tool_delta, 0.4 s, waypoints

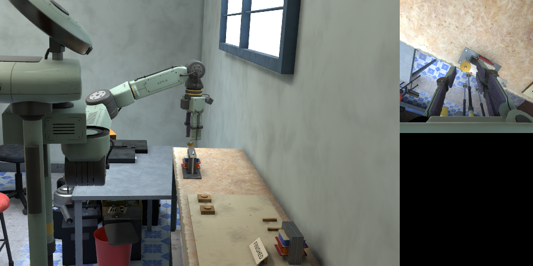R -12 398 1663, 0 100 0, 54 0 -84, 43. Base. Camera 531, 1 23 97, 100 -5 0

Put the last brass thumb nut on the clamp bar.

R491556456500500488509 B499500500
